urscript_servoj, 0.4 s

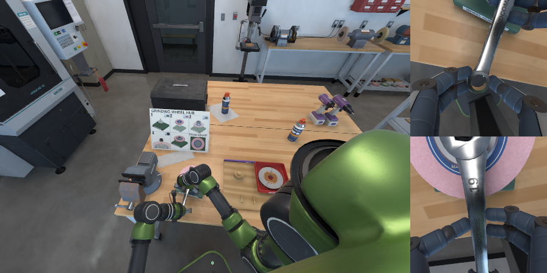R joints -8 -9 114 27 -73 137, 449 -125 1022, 2 0 -100, -65 -76 -2, 16, tips 0 -17 129, 12 16 130, -12 15 130. L joints -31 -9 113 44 -85 93, 367 -53 1038, 20 -21 -96, -45 -89 10, 20, tips 0 20 145, 12 -17 146, -12 -18 146. Torso joints 831. Base. Camera 102 -39 1836, 59 -33 -74, -49 -87 0
servoj([-0.1325, -0.1594, 1.9813, 0.4632, -1.2730, 2.3899]) # right
rq_move(224) # right
set_thumb([0.000, -0.017, 0.129]) # right
set_index([0.012, 0.016, 0.130]) # right
set_middle([-0.012, 0.015, 0.130]) # right
servoj([-0.5412, -0.1588, 1.9803, 0.7761, -1.4881, 1.6220]) # left
rq_move(215) # left
set_thumb([0.000, 0.020, 0.145]) # left
set_index([0.012, -0.017, 0.146]) # left
set_middle([-0.012, -0.018, 0.146]) # left
set_torso([0.831])
set_base([0.000, 0.000, 0.0000])

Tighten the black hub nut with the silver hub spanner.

servoj([-0.2126, -0.1412, 1.9645, 0.3004, -1.1668, 2.6604]) # right
rq_move(254) # right
set_thumb([0.000, -0.011, 0.126]) # right
set_index([0.012, 0.011, 0.128]) # right
set_middle([-0.012, 0.013, 0.128]) # right
servoj([-0.3850, -0.0630, 1.8859, 0.8532, -1.7516, 1.3741]) # left
rq_move(244) # left
set_thumb([0.000, -0.002, 0.136]) # left
set_index([0.012, -0.001, 0.140]) # left
set_middle([-0.012, -0.002, 0.140]) # left
set_base([0.000, 0.000, 0.0001])
